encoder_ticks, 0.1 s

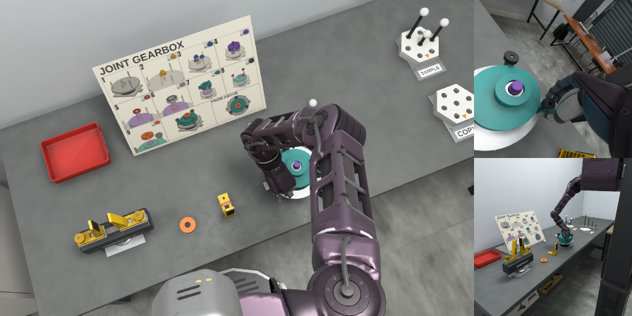R joints 70 25 -135 67 -71 68 17, 366 -228 105, 0 0 -100, -93 -37 0, 19, tips 12 22 104, 21 53 106, 6 53 106, -8 36 47, -18 35 43. Torso joints 927. Base. Camera 111 -36 1207, 31 -9 -95, -28 -96 0
2845,2330,506,2815,1237,2824,2236,19,12,22,104,21,53,106,6,53,106,-8,36,47,-18,35,43,927,0,0,2048

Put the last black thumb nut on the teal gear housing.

2831,2341,528,2783,1275,2829,2251,4,15,38,100,19,44,103,5,46,103,-9,35,47,-18,35,43,927,0,0,2048
